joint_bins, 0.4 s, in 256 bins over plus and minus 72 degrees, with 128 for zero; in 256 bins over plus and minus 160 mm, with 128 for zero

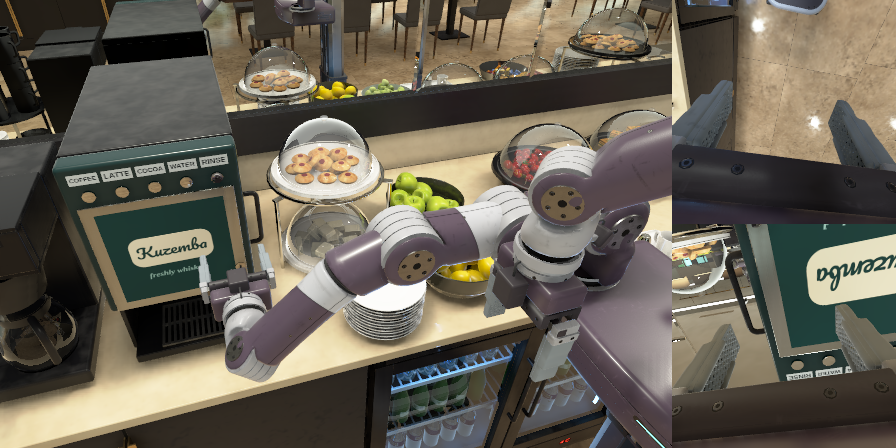R joints 1 87 -10 55 89 -90 -48, 609 -419 1259, 1 -100 1, 100 1 -1, 94. L joints -47 9 2 116 0 53 47, 283 -52 1349, 0 0 -100, 0 100 0, 94. Torso joints 981. Camera 610 255 1817, -22 -77 -60, -96 29 -1

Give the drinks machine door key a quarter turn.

128 131 125 128 128 128 128 255 128 128 128 129 128 127 128 255 103
